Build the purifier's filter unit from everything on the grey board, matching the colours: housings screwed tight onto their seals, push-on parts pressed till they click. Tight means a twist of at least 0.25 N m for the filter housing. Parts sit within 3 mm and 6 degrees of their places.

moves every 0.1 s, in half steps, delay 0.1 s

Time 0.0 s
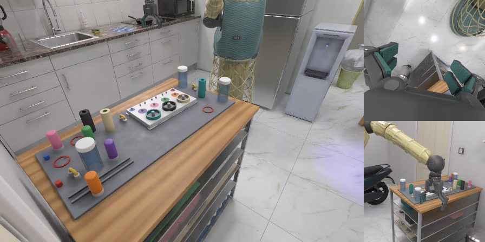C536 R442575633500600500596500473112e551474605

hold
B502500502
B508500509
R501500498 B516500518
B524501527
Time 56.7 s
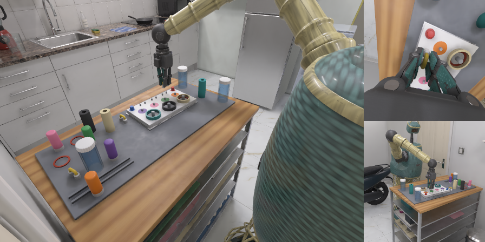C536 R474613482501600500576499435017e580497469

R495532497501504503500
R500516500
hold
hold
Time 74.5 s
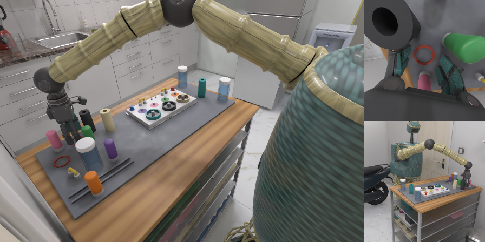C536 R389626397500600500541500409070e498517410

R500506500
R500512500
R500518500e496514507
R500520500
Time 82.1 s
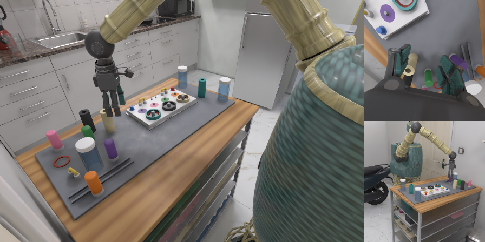C536 R432601405500600500505500400071e532477418

R417500429499508502500e438534450
R416504431499508502500e440538451
R417508433501508503500e435544447
R416516431501508503500
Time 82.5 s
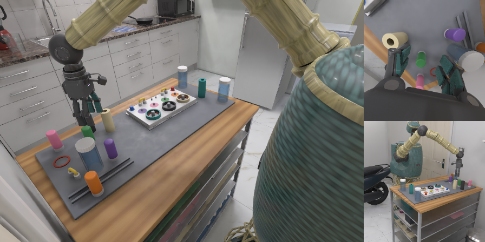C536 R413600390501600500498500400071e518485406

R421526431500508500500
R423536436500508500500
R430556444501506503500
R445572454501506503500e448578478
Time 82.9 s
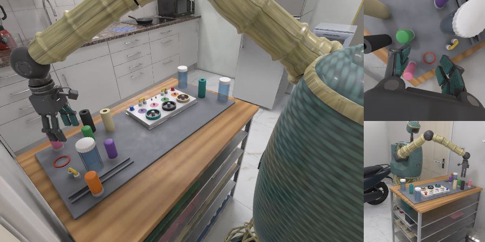C536 R398604377501600500493500400071e503497393

R467578472e461572507
R486574493e476552512
R497556501
R502536501
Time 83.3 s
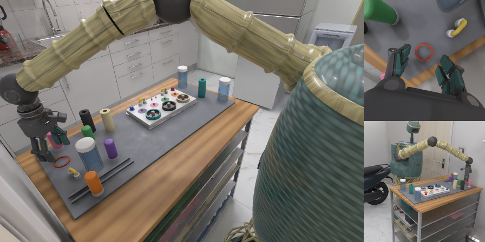C536 R387621369501600500489500401071e494513391

R500516500
hold
hold
hold
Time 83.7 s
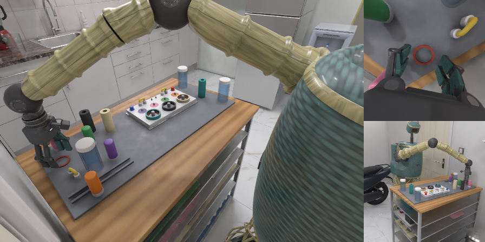C536 R387626368500600500490500401071e493515391

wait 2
R502500501
hold
R501500503
hold
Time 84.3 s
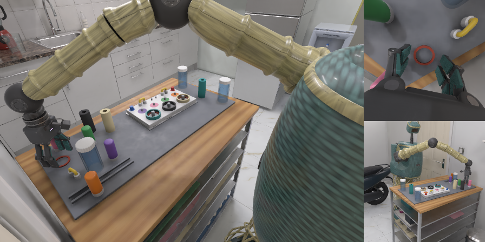C536 R387626369500600500490500401071e493515391

hold
hold
R501510498
R501520498499500502500
R501524498
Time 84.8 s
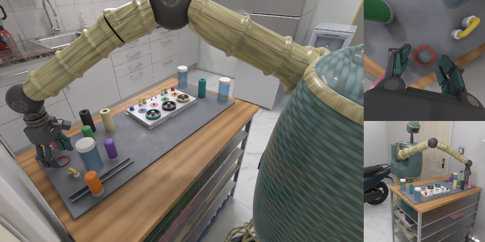C536 R388628369500600500490500401071e493515391

R500522500
hold
hold
R500498500500500500494
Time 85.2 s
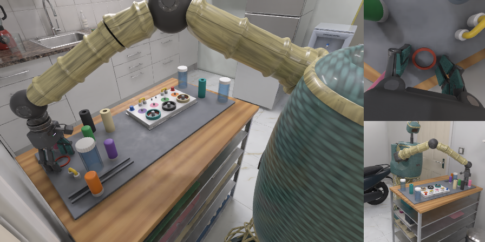C536 R387632369500600500489500401071e492517391

hold
hold
hold
R501500498500500500472
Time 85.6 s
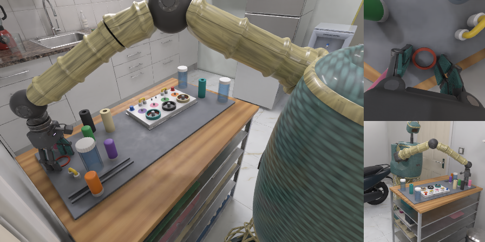C536 R387632369500600500489500401065e492517391

hold
R500500500
hold
R500502500500500500497
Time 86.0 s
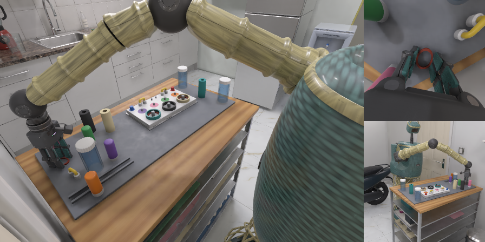C536 R387631368500600500490500401037e492517391

hold
hold
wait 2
R500488500
R500470500
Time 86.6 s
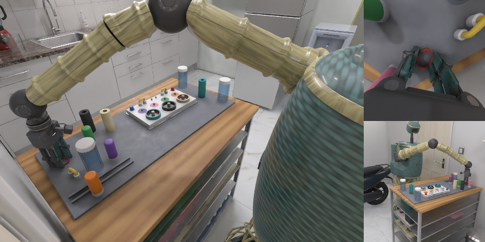C536 R387631368500600500490500401036e492517391

R500442500
R504422502
R511412510e528450512
R524414519500498500500e535446524
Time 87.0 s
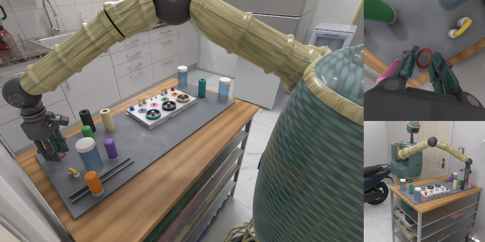C536 R387620369500600500489500401036e495511391

R544428538500496500500
R564444555498494499500
R575460565498494499500
R579472569501494498500
